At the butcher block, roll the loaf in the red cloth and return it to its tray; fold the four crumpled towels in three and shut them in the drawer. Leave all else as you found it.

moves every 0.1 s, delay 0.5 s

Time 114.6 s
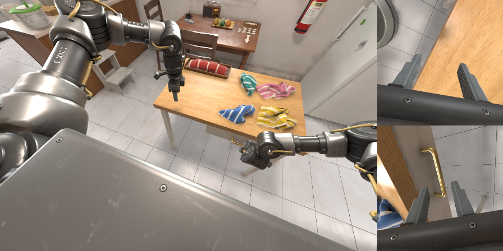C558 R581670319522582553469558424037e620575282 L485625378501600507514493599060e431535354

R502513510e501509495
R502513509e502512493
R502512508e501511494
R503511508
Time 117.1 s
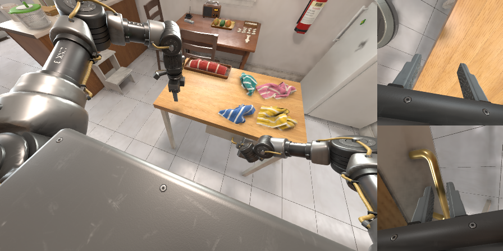C558 R585687331521582553469558424015e619586278 L485625378501600507514493599060e431535354

R500500499
R499500498
R499500497
R498500495
R497500492
R496500490
R494500487
R494500485
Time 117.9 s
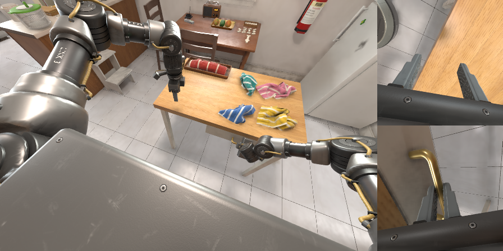C558 R585687331521582553469557424012e619586278 L485625378501600507514493599060e431535354

R493500483
R493500482
R492500481
R492500481
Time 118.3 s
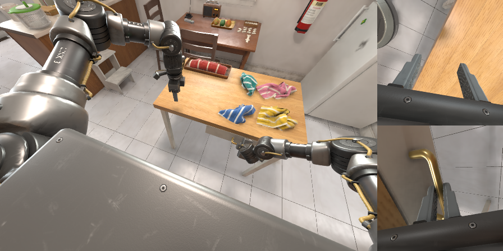C558 R584687329522581554470558424012e619587277 L485625378500600507514493599060e431535353

R494500485
R496500489
hold
hold
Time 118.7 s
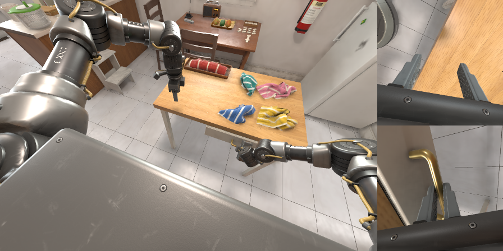C558 R583687326522581554470558425012e620587276 L485625378500600507514493599060e431535353

hold
R495500489
R493500484e500503498
R492500479e500504497
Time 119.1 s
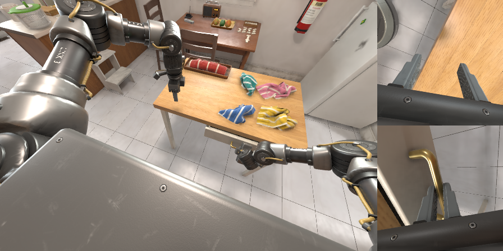C558 R582687323522581554470558425012e620588275 L485625378500600507514493599060e431535354

R491500478
R490500475
R489500473
R488500470
R487500468
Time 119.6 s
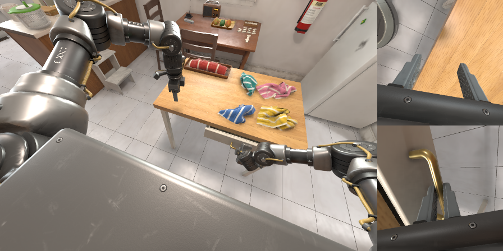C558 R581687322522581554470558425012e620589275 L485625378500600507514493599060e431535353

R486500466e500512491
R486500465e499513490
R485500464e499515489
R485500463e500517486
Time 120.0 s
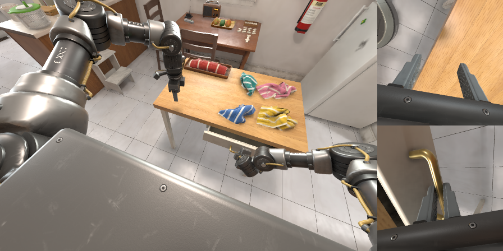C558 R578687315522581554470559425012e620590273 L485625378500600507514493599060e431535353

R485500464e500517486
R486500465e499516486
R486500466e498515487
R487500468e498514488
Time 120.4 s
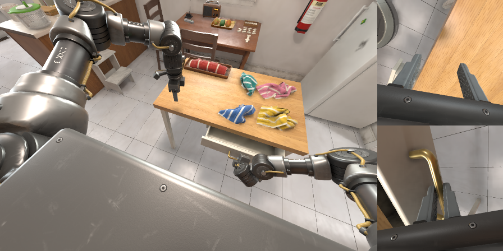C558 R574687305522581554470559425012e620594271 L485625378500600507514493599060e431535353

R488500470e498513489
R489500473e498512490
R490500476e498510491
R491500478e498509492
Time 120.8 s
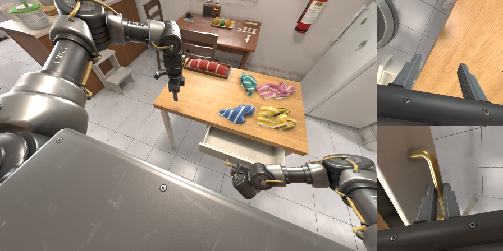C558 R570687294522581554470559425012e619599267 L485625378500600507514493599060e431535353

R492500480e498508493
R492500481e498507494
R493500483e498506495
R493500485e499505495
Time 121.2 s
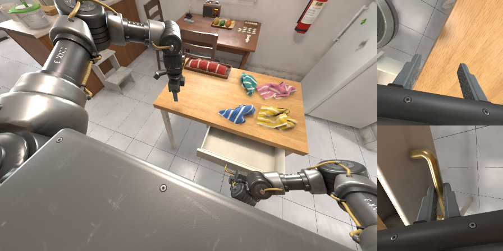C558 R566687285523581554470559425012e618603265 L485625378500600507514493599060e431535353

R495500487e499504496
Re500503497
hold
hold
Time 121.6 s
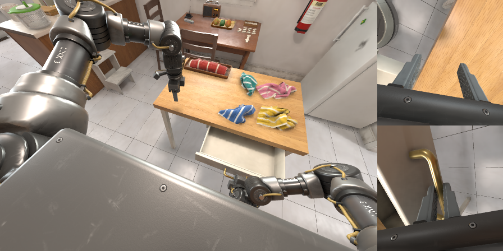C558 R564687280523581554470559425012e617606263 L485625378500600507514493599060e431535354

hold
R496500490
R494500486
R493500483
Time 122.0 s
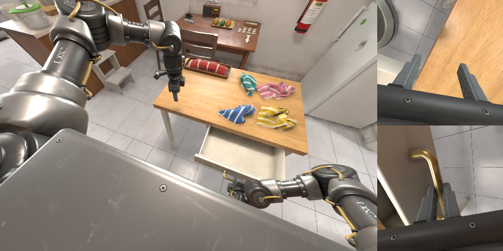C558 R563687278522581554470559425012e616607263 L485625378501600507514493599060e431535354

R493500483
R493500484
R493500484
R493500484
R493500483
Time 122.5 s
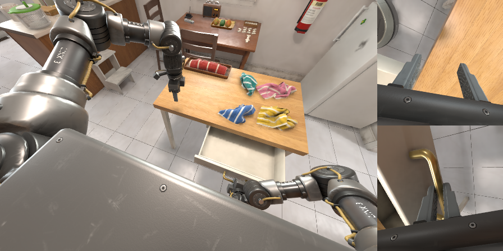C558 R562687276522581554470559425012e615609262 L485625378500600507514493599060e431535354

R493501483
R493501483
R493501483e498509490
R493501483e499510488
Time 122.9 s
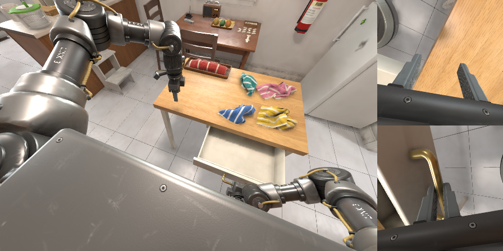C558 R561687272522581554470559425012e614610261 L485625378500600507514493599060e431535354

R493501484
R493501484
hold
R496501491
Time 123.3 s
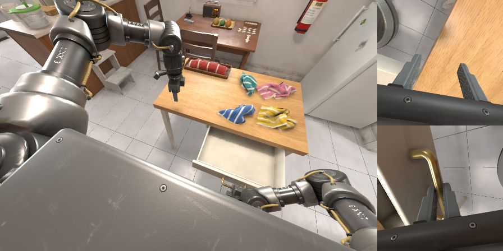C558 R559687268523581554470559425012e613613259 L485625378501600507514493599060e431535354

hold
hold
R498501495498500501510
R499501497
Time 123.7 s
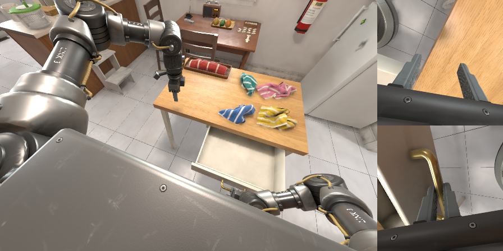C558 R558687265523581554470559425012e612615257 L485625378500600507514493599060e431535354

R499501499
R500500501499500501507
hold
R500500501500500501509
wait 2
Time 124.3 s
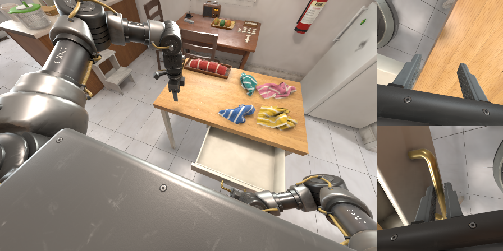C558 R558687265522582553470558424022e613615257 L485625378501600507514493599060e431535354

R500499499
R500497498
R499495497
R499493496
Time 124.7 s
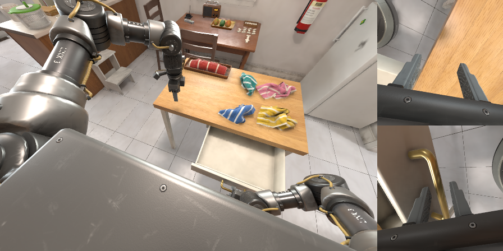C558 R558687265521582553469557424032e613615257 L485625378501600507514493599060e431535354

R498491495
R498491494
R498494496
hold
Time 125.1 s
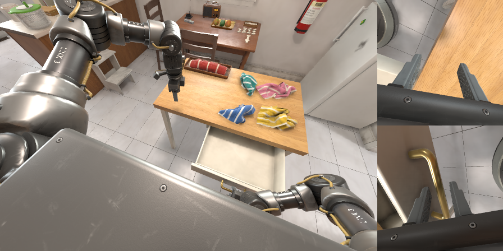C558 R558687265521582553469557424032e613615257 L485625378501600507514493599060e431535354

hold
hold
R500498500 L500498500
R500492500e500493498 L500492500e500492500
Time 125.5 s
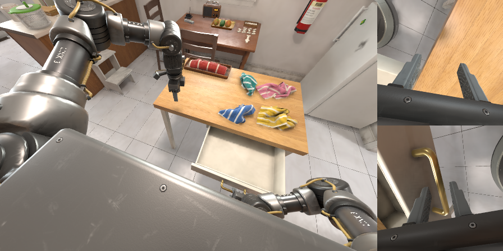C558 R557683263521582553469557424032e614615254 L485625378501600507514493599060e431535354

R500483500e500484498 L500483500e500483500
R500475500e501477498 L500474500e500475500
R500472499e502476497 L500471499e499474500
R500473499e502476498 L500473499e500474500
R500475499e500477500 L500476500e500476500
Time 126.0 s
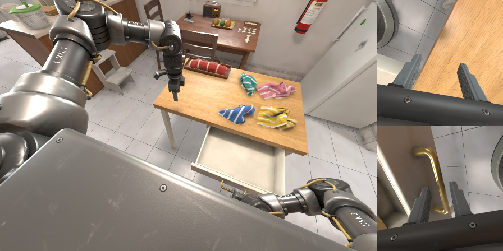C558 R557683263521582553469557424032e614616254 L485624378501600507514493599060e431535354

R500477500e500477500 L500477500e500477500
R500476501e500477500 L500476500e500477500
R500480500e498477501 L500479500e500479500
R500487500e496481504 L500487500e501484501
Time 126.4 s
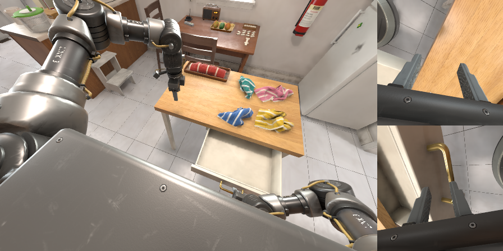C558 R557682263521582553469557424032e615617253 L485623378501600507514493599060e431535354

Re496490504
hold
hold
R500499500 L500499500
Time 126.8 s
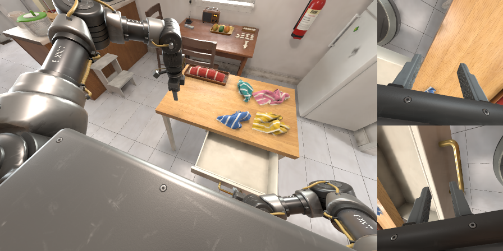C558 R557681263521582553469557424032e615617252 L485623378501600507514493599060e431535354

hold
R501499502
R508499519
R516499538500501499503
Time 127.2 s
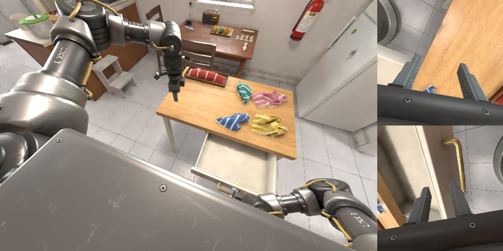C558 R557683263521582553469557424032e614616254 L485625378500600507514493599060e431535354

R520499550
R520498550
R519497548
R518496545
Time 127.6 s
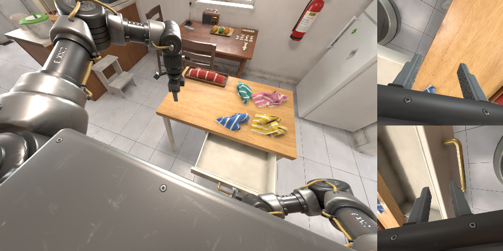C558 R557683264521582553469557424032e615616254 L485625378501600507514493599060e431535354

R516495540
R516495537
R513495532
R510494527500500500503
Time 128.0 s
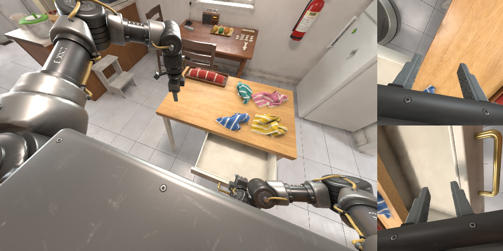C558 R564683281522582553469558424035e621609255 L485625378501600507514493599060e431535354

R507494520497500502500e498517477
R506494515495500503500e490527470
R508493512492500503500e481535474
R512490511491500503500e478526492
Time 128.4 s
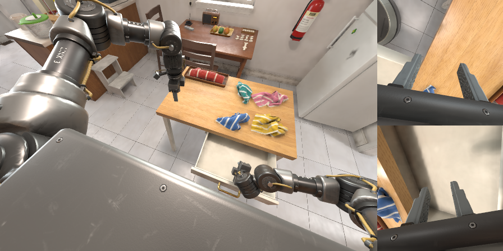C558 R571681297522582553469557424035e625605254 L485625378501600507514493599060e431535354

R514487511490500504500e492496521
R518484510490500504500e513462542
R522481509489501503500e523448544
R524479506489501503500e523449532
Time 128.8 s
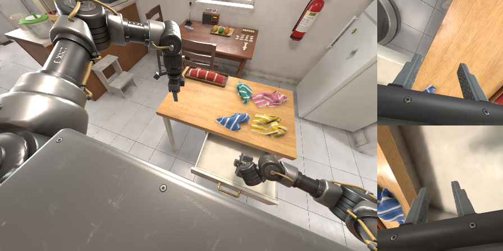C558 R574679305520586548468552421038e623613245 L485625378501600507514493599060e431535354

R524475504489500504503e522451523
R525472501489500505500e523450516
R526470500489500505500e523448512
R526469498489500504500e521448508
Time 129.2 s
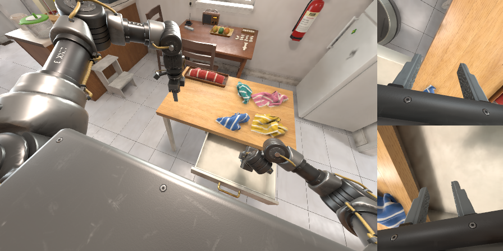C558 R580674308515591538466541415038e622610251 L485625378501600507514493599060e431535354

R527468496489500504500e519447505
R528466494489500504500e518449500
R529464492489500505500e517449496
R529462489489500505500e515447494
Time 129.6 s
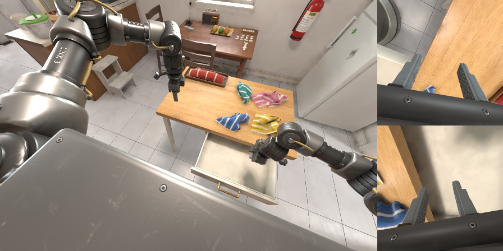C558 R589665309510596524463526411041e631592261 L485625378501600507514493599060e431535354

R525466489491500504500e511450495
R515479493494500502500
hold
hold
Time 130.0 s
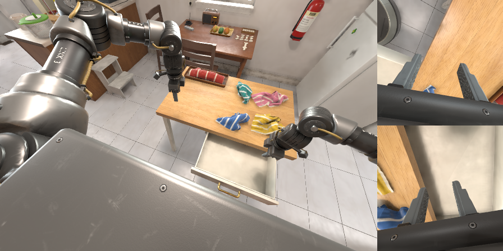C558 R599653307505599510462511408041e639572262 L485625378501600507514493599060e431535354

hold
hold
B504500500
B513500500
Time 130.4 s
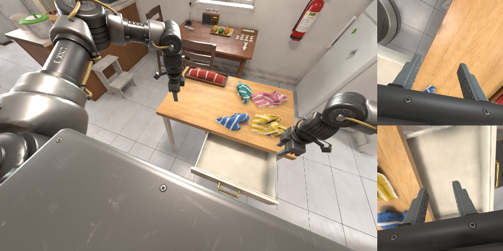C558 R607642304500600500462500407041e643554261 L485625378501600507514493599060e431535354

B525500500
B536500500
B546500500
B554500500
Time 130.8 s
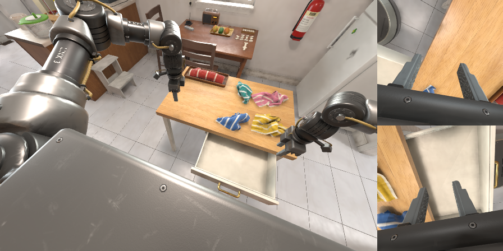C557 R607642304500600500462500407041e643554261 L485624378501600507514493599060e431535354

B560500500
B563500500
B566500500
B565500500
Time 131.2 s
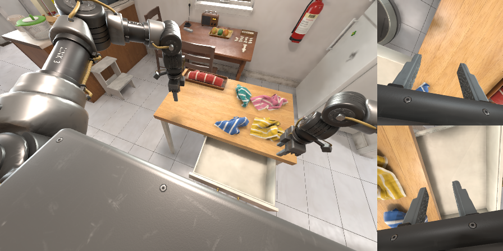C557 R607642305500600500462500407041e644554261 L485624378501600507514493599060e431535355

B562500500
B558500500
B552500499
B543500499
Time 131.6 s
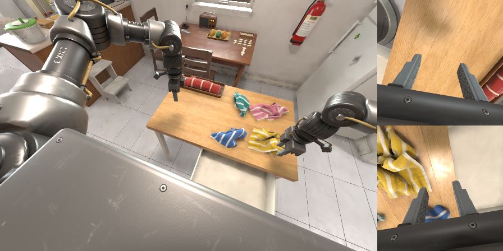C557 R607642304500600500462500407041e643554261 L485624378501600507514493599060e431535354

B533500500
B523500500
B512500500
hold
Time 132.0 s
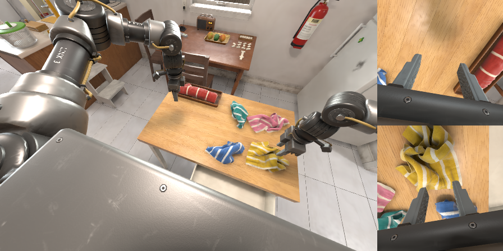C558 R607642304500600500462500407041e642554257 L485625378500600507514493599060e429535351

hold
hold
hold
hold
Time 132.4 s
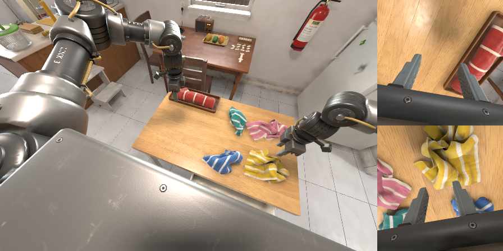C558 R607642304500600499462500407041e643554260 L485625378500600507514493599060e430535353

hold
hold
hold
hold
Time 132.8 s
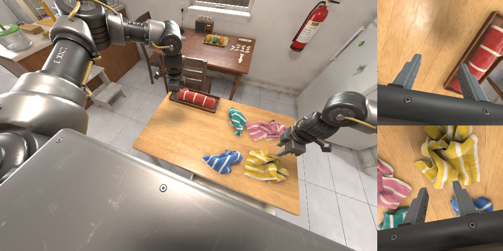C557 R607642305500600500462500407041e643554261 L485624378501600507514493599060e431535355

R500503500e500503500 L500503500e500503500
R500511501e500511500 L500511501e500511500
R500520500e500520500 L500520500e500520500
R500526500e500526500 L500526500e500526500
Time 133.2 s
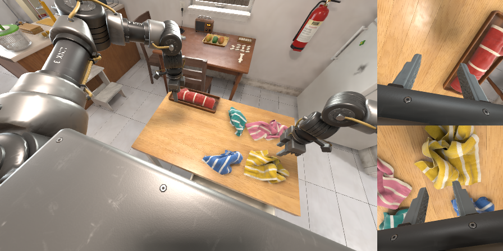C558 R607642304500600500462500407041e643554260 L485625378501600507514493599060e431535354

R500527500e500527500 L500527500e500527500
R500524500e500525500 L500524500e500525500
R500518500e500518500 L500518500e500519500
Re500510500
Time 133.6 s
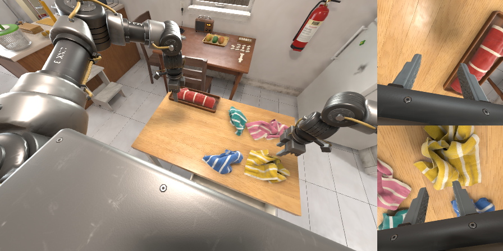C558 R607642304500600500462500407041e643553261 L485625378501600507514493599060e431534354

hold
hold
hold
hold
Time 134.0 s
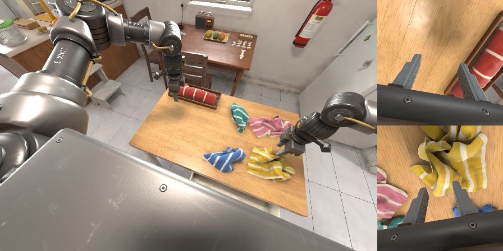C558 R607642304500600500462500407041e643553261 L485625378500600507514493599060e431534354

R497500501
R485497505497501501500e490491517
R472494510493503502497e479481531
R463492514491504503500e471474541
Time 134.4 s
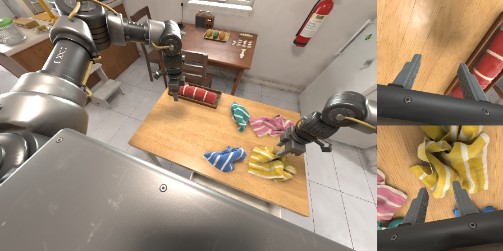C558 R607642304500600500462500407041e643554261 L485625378501600507514493599060e431535354

R462493514491504503500e467476539
R464495513491504503497e467478536
R467496511491504503495e467486532 L500500499
R469497510491504503500e472495527
